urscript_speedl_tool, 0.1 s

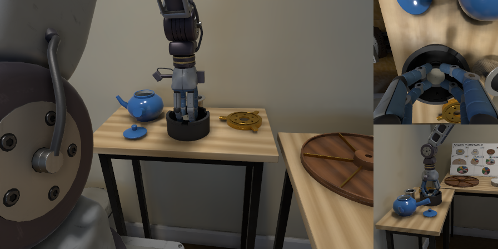R -12 308 670, 1 100 0, 16 0 99, 14, tips 19 -14 146, 18 16 145, -18 16 146, -18 -16 145. Camera 357, -2 45 89, 100 5 0

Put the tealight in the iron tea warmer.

speedl(in_tool([0.006, -0.001, 0.045, 0.00, 0.00, 0.00]), a=5)
rq_move(255)
set_thumb([0.000, 0.000, 0.000])
set_index([0.000, 0.000, 0.000])
set_middle([0.000, 0.000, 0.000])
set_ring([0.000, 0.000, 0.000])
